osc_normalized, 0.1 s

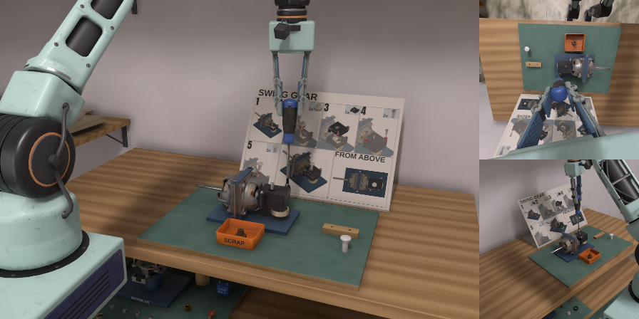R 565 -258 291, -2 -2 -100, -23 97 -2, 31. Base. Camera -453 -464 533, 90 29 -34, 30 -95 0

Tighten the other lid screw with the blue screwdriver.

[-0.002, -0.005, 0.017, -0.001, 0.002, 0.291, 1.00, 0.000, 0.000, 0.000]
